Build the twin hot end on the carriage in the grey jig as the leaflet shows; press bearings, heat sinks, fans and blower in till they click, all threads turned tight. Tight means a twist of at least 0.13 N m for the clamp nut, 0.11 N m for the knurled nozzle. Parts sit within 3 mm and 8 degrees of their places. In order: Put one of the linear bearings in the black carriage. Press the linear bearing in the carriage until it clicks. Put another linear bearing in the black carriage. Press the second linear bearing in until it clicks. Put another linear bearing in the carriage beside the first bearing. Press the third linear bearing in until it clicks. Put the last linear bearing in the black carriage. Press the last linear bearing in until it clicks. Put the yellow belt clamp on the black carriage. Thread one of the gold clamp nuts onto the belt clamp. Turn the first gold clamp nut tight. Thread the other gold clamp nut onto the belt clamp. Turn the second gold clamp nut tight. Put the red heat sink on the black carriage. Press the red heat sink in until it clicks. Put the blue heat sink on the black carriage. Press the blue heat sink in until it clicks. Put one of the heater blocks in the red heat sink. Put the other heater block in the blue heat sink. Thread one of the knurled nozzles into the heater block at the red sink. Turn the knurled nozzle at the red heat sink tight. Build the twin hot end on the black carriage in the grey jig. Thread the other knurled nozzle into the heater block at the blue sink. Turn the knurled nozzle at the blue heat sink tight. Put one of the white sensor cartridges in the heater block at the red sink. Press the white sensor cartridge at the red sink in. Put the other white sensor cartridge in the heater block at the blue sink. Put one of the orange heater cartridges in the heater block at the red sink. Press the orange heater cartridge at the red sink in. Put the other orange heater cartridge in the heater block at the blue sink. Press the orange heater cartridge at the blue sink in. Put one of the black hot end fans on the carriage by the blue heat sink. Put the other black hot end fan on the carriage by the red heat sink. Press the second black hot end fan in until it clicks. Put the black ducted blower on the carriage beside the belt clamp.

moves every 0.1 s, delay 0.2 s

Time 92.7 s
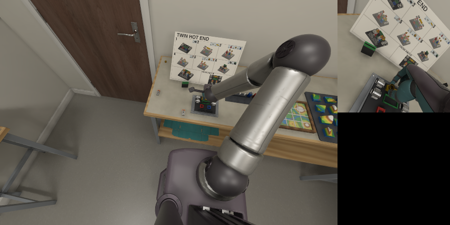C562 R556690377502600505525495597005t514532625i516560627m507544574r491541566l479540560e576561316

Rt493499500i506501500
Rt488503500i511497500
Rt487507500i512494500
Rt492507500i507494500
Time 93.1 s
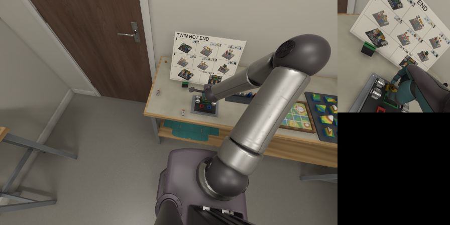C562 R556690377502600505525495597011t513528625i517564627m507544574r491541566l479540560e576561316

Rt500508499i501493499
Rt505509499i496492498
Rt507508499i495492498
Rt506504500i496495499
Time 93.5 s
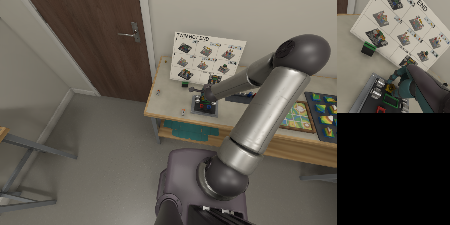C562 R556690377502600505525495597001t502535625i528557627m507544574r491541566l479540560e576561316

Rt507503500i497496499
Ri497496498
Rt508503499i496496498
Rt509503499i496496498
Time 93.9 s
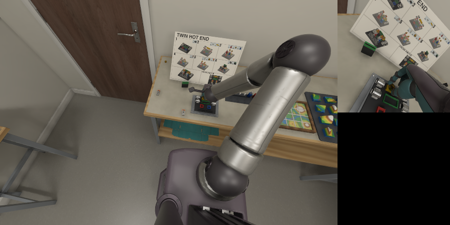C562 R556690377502600505525495597000t504537625i525555627m507544574r491541566l479540560e576561316

Rt510504498i495496498
Rt509505498i495495498
Rt508506498
Rt507507498
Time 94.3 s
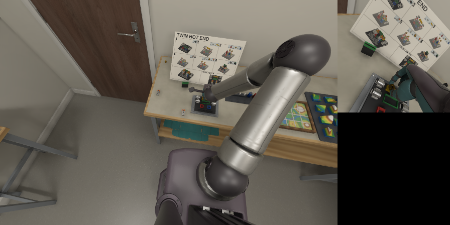C562 R556690377502600505525495597003t509534625i520558627m507544574r491541566l479540560e576561316

Rt503499500i499501500
Rt502496500i499504500
Rt500496500i499504500
Rt496497500i504503500
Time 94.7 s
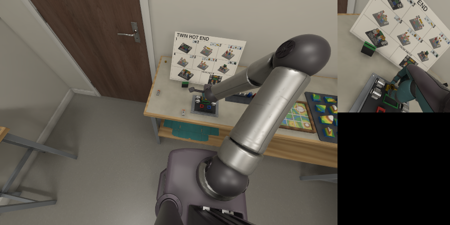C562 R556690377502600505525495597005t515532625i516560627m507544574r491541566l479540560e576561316

Rt490501500i509499500
Rt487505500i512495500
Rt490507500i510493500
Rt496507500i504493499
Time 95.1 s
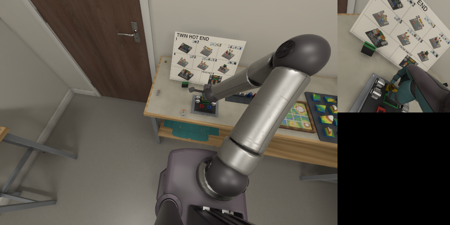C562 R556690377502600505525495597010t511528625i519564627m507544574r491541566l479540560e576561316

Rt503508499i498492498
Rt507508499i495492498
Rt507505500i496495499
hold
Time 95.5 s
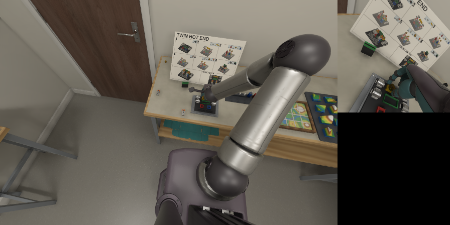C562 R556690377502600505525495597000t503536625i527555626m507544574r491541566l479540560e576561316

Rt507504500i497496499
Rt508503499i496497498
Rt509503499i495497498
Rt509504498i495496498
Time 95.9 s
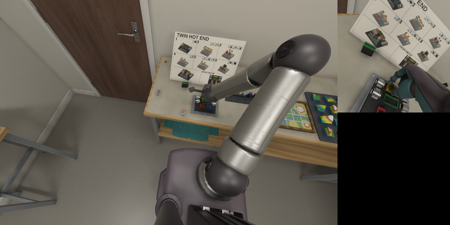C562 R556690377502600505525495597000t505537625i525555627m507544574r491541566l479540560e576561316

Rt509505498i495495498
Rt509506498i496494498
hold
Rt504500500i498501500
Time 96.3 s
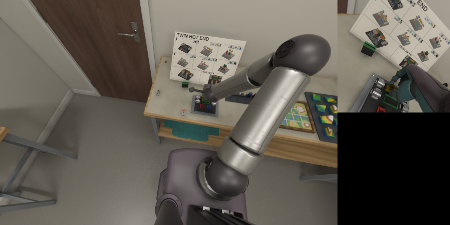C562 R556690377502600505525495597003t510533625i519559627m507544574r491541566l479540560e576561316

Rt502497500i499503500
Rt501496500i499504500
Rt498496500i502503500
Rt492499500i507501500
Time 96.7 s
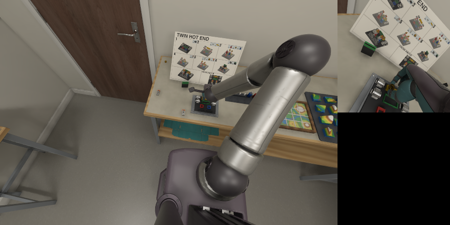C562 R556690377502600505525495597006t515531625i515561627m507544574r491541566l479540560e576561316

Rt488503500i512497500
Rt488507500i512494500
Rt493508500i506493500
Rt501508500i500492499
